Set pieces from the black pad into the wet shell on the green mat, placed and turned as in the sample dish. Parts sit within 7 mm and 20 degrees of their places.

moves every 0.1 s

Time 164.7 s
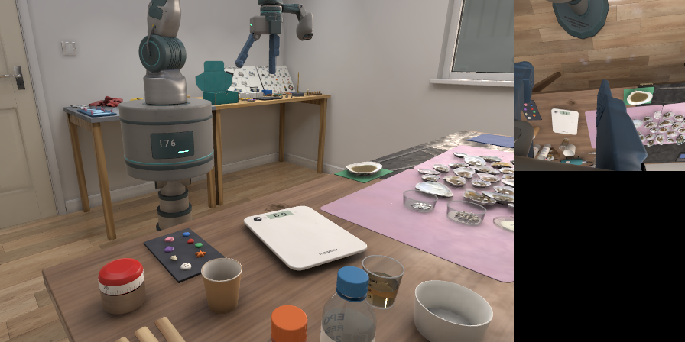C517 R512505521501600500595499532090e440392560

R499499501
B503502500
B510508500
B520517500
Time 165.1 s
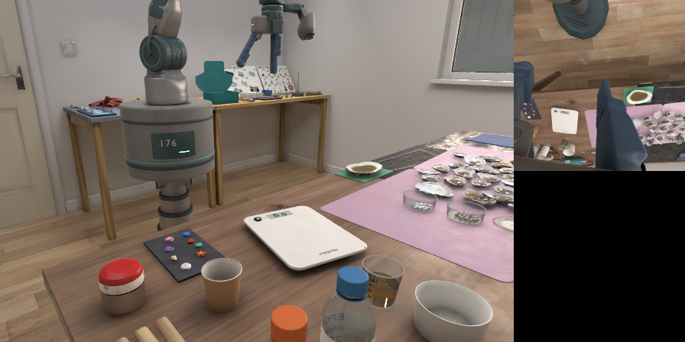C517 R513505521501600500595499532090e442392559

B530525500
B538532500
B545538500
B550543500
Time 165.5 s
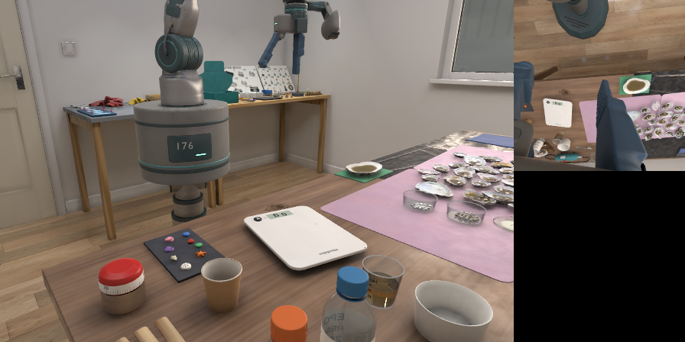C517 R532505509501600500595499532090e458392549

B553545500
B553545500
R498498501 B551543501
B546539501
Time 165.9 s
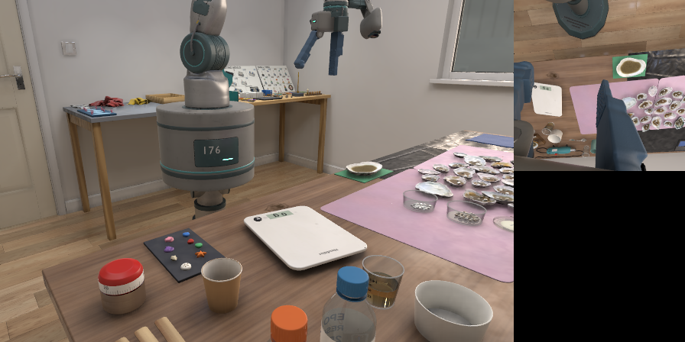C517 R556505495500600500595500532090e481392535

B540534500
B532527500
B523519500
B513510500
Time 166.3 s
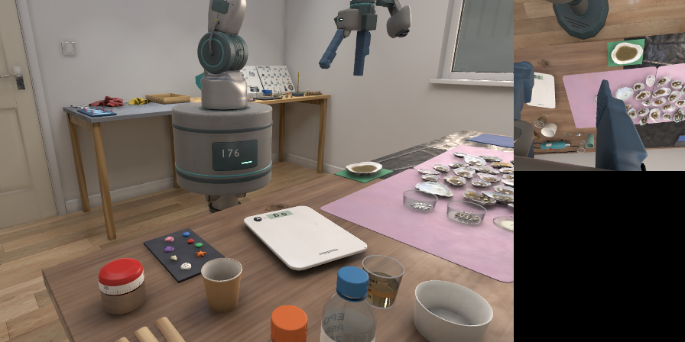C517 R569505487500600500595500532090e496392526

hold
hold
hold
hold
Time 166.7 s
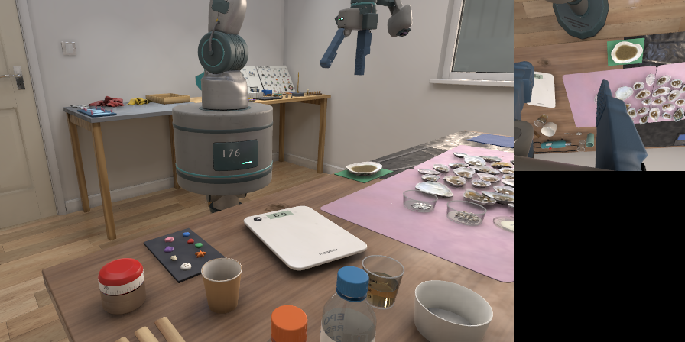C517 R569505487501600500595499532090e497392525

hold
hold
hold
R497494496500500500460
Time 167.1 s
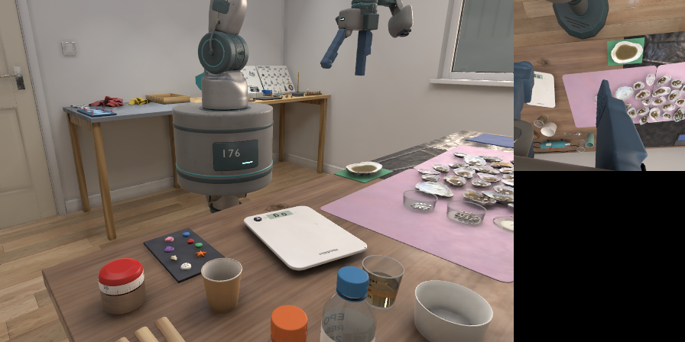C517 R569505487500600500595500532090e497392525

R494489489500501500460
R491483480500502500460
R487479472500503499460
R484473462499507499461
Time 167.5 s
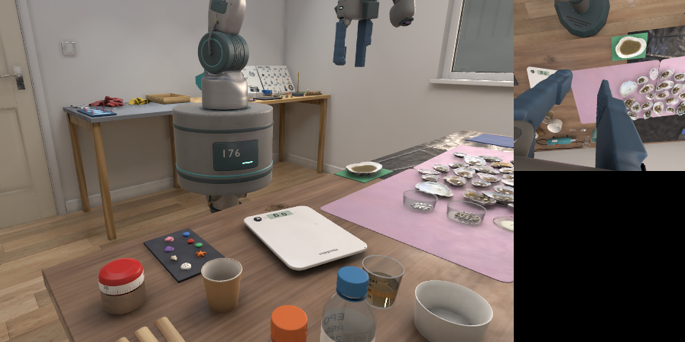C517 R565498478501600500596499529039e495391524

R480471454499512499500
R478471448499518499500
R477473444499522498500
R476476441498526498500
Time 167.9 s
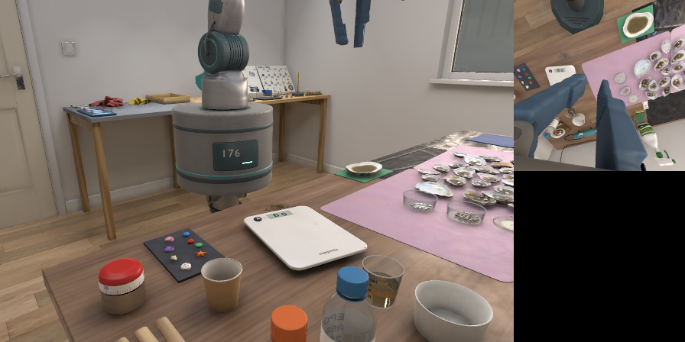C517 R557487456504600499600496504022e492391521

R475480440498528498500
R475485439498529498500
R475489438497528498500
R475494438497528498500
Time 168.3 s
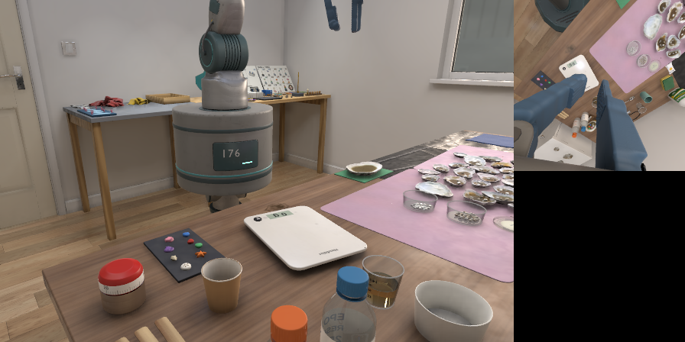C517 R547482432506600495594493466022e492393512

R474496438497529498500
R474498437498529498500
R475499437497529498500
R475500437497529497500
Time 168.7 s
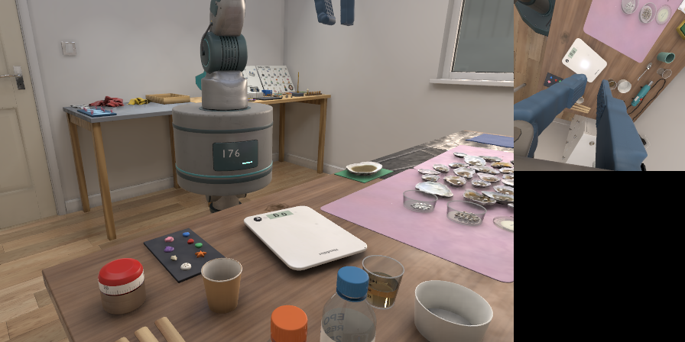C517 R537481406507599491572489432022e493398499

R475500437497528497500
R474500437497527497500
R475500437497525498500
R476500440497520499500
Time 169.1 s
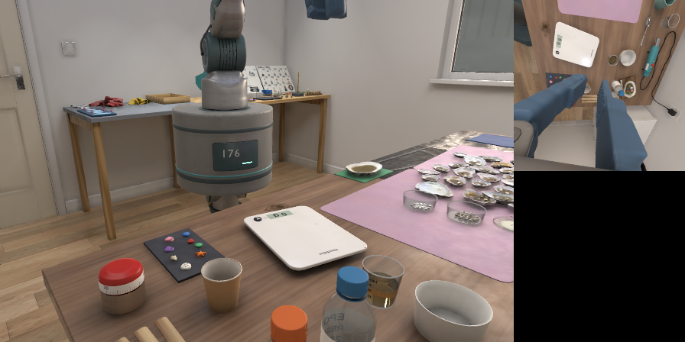C517 R527481381507599486543485411022e493407482

R478500443498515499500
R481501451498510499500
R484500459498506499500
R489499471498503500500
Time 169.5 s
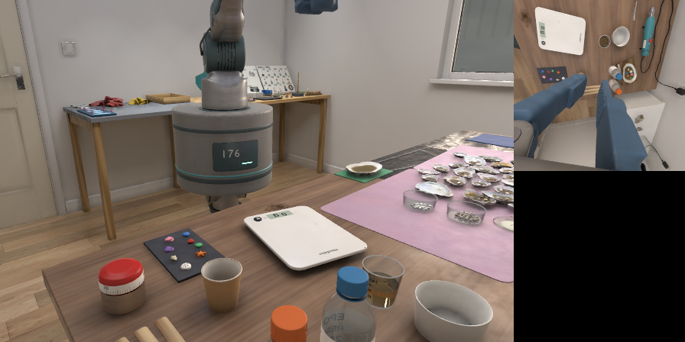C517 R520481362506599484532483407022e493420466

R493499481
R496501491
R497502497
R499502500
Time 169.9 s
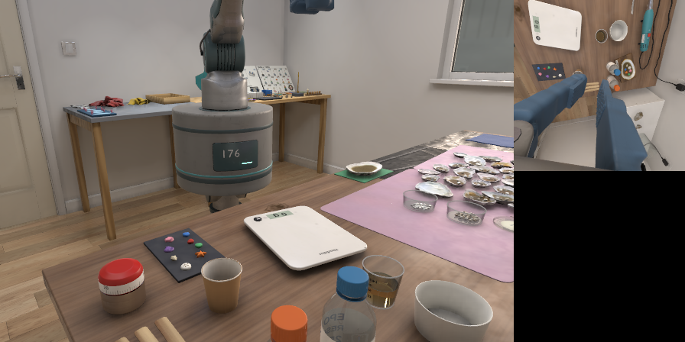C517 R518482358506598484531483407022e492425461

R499501501
hold
hold
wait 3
R501498503
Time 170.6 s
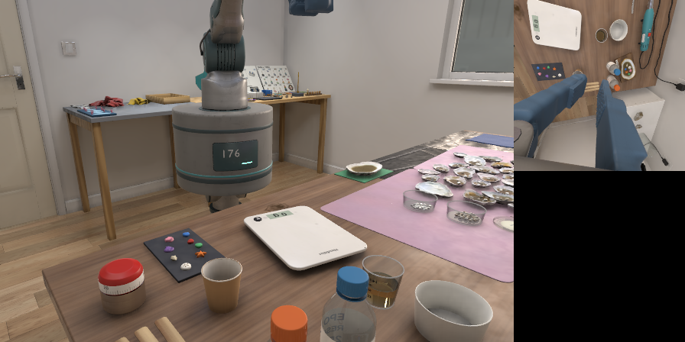C517 R518482358506598483531482407022e492425461

hold
hold
hold
R493497506500500500494
R486496512500501500500
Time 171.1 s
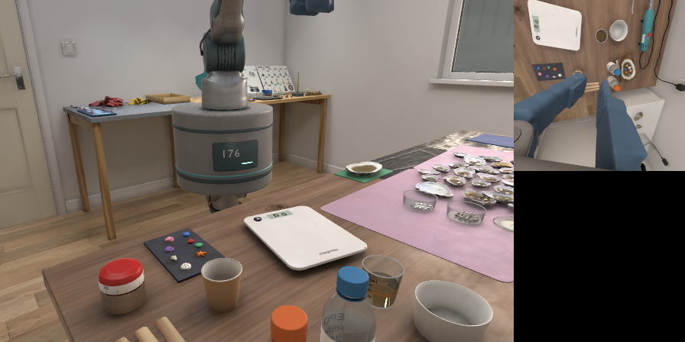C517 R518482358506598483531482407022e492424462

R475493520500502500500
R468493527501504500500
R461493531501508500500
R459495533502511499500
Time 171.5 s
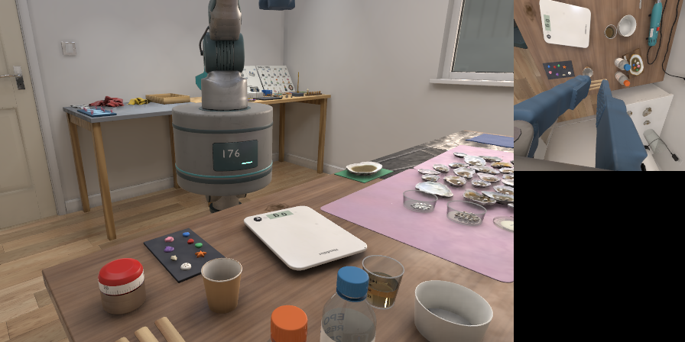C517 R508480366505599484528483405016e486413472

R461500531502512499500
R467507526502513500500
R473523522502516500500
R476538520503520500500
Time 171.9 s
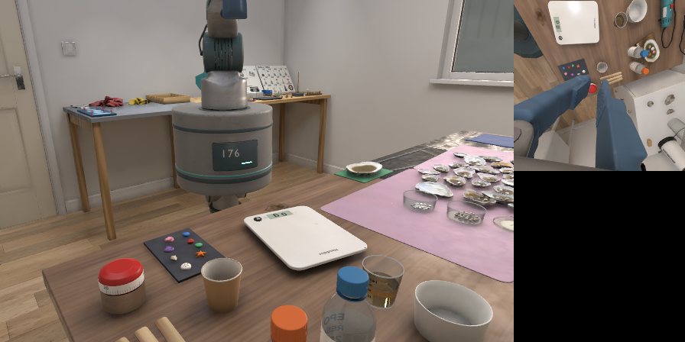C517 R492484378503599485507485401016e480405482

R478554519503523500500
R480561517503525500500
R484566515503527500500
R486567513503527500500
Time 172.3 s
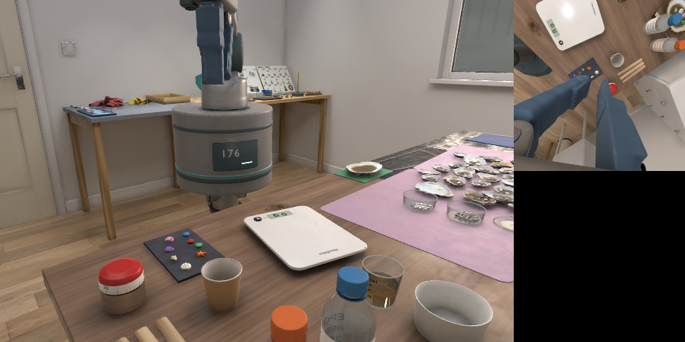C517 R484508385500599489473489404016e478407479

R488568512502527500500
R488568511502526500500
R490568510502526501500
R491568509502525501500
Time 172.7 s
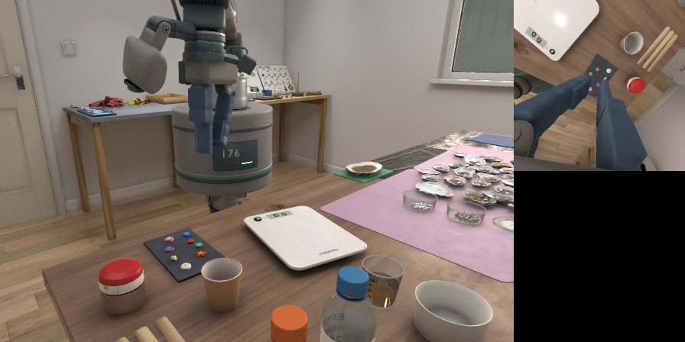C517 R479536388497600493440493421016e477415469

R492567509501522501500
R492564508500517500500
R494556508500511500500
R495546506500507500500
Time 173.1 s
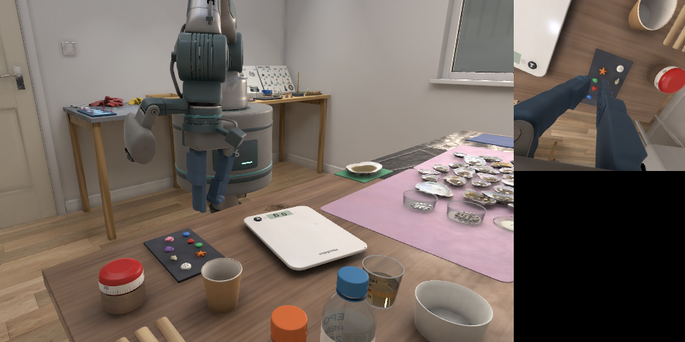C517 R476560391495600496423494437016e477427457

R497532504
R498522503
R499511502
R499506503
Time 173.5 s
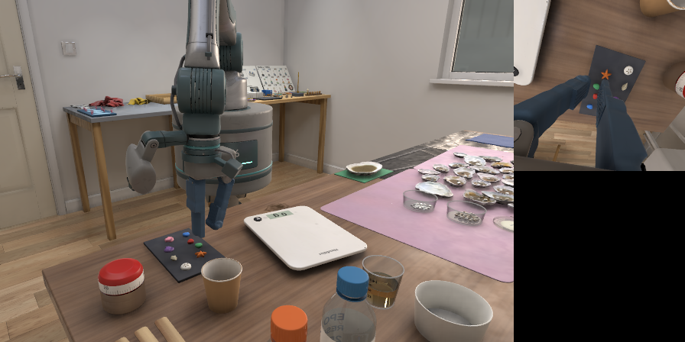C517 R474573392495600496420494440016e476433453

R499501502
R499500502
R500499501
hold
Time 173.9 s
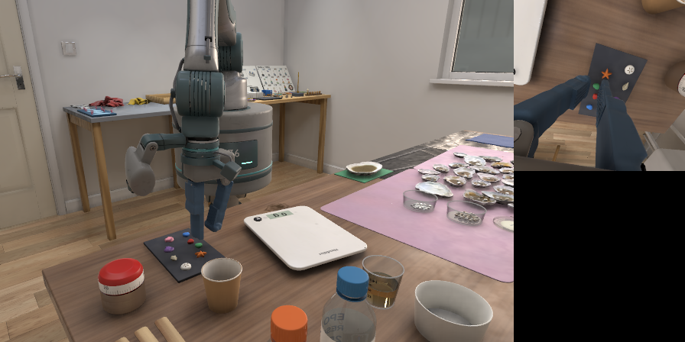C517 R474574392495600496420494440016e476434453

hold
hold
R496494506
R492489511
R485489520500501501500
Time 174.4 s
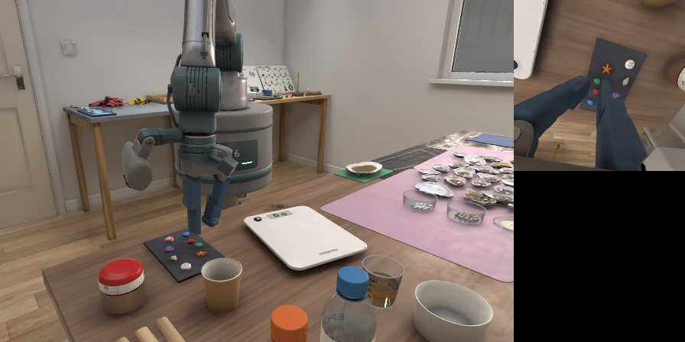C517 R472572395495600496420493440016e475432454

R481494525
R482501524
R487505517
R493506510
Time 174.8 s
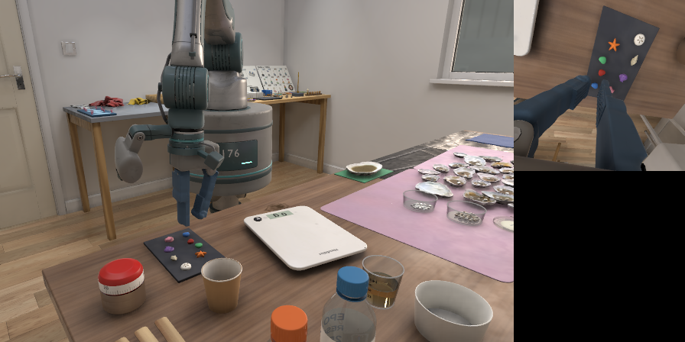C517 R465573403494600496420493441016e471428457

R497504505
R499502502
hold
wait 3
R500500501
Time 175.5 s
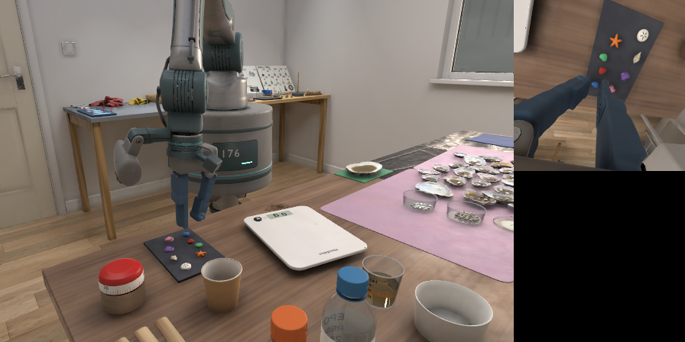C517 R465574403494600496420493441016e471429456

R499502501
R499503501
R499504502
R499504503
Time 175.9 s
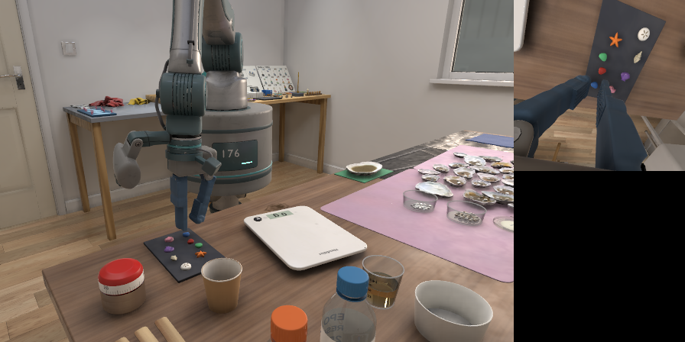C517 R464575403494600496420493441016e470430455

R498504503
R498503503
R498503502
R499503502
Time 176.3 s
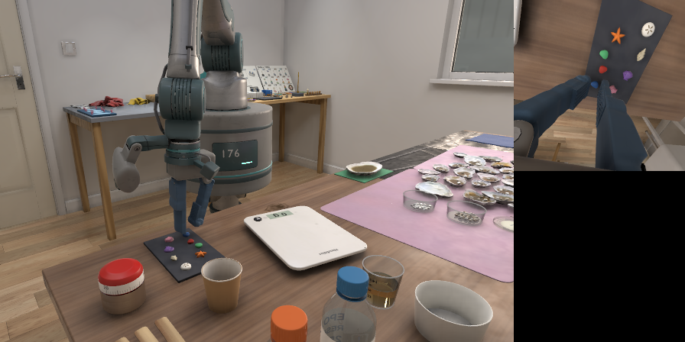C517 R463577404494600496420493441016e470431455

R499503502
R499502503
R499502503
R499501502
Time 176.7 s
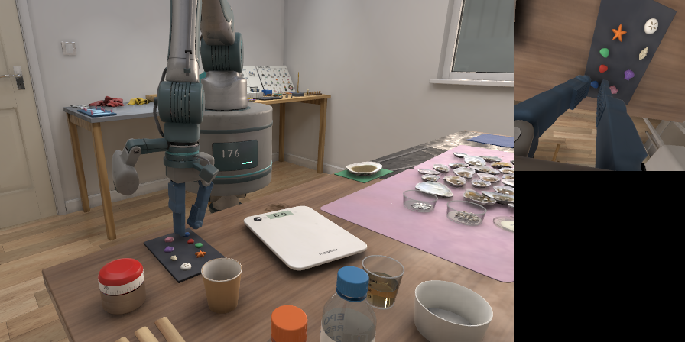C517 R463579405494600496420493441016e469432454

R500501502
R500501501
R499502502
R499502502
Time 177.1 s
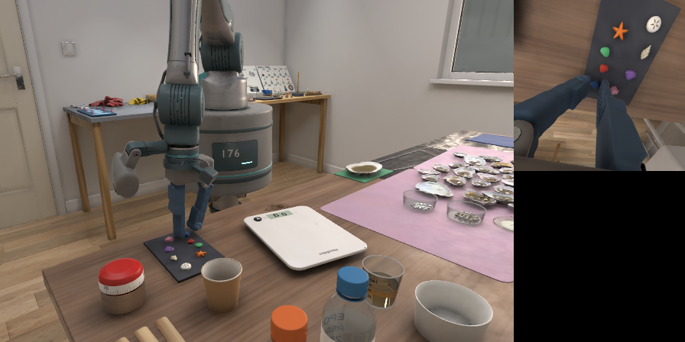C517 R462580405494600496420493441016e469433454

R499501502
R499501502
R499501502
R500501502
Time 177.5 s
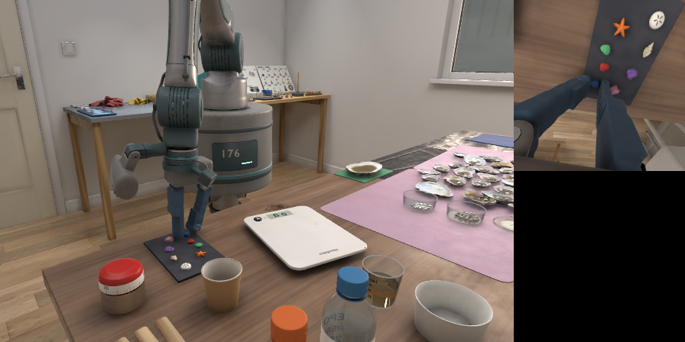C517 R462581405494600496420493441016e468433453

hold
hold
R501499501
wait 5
R501499499
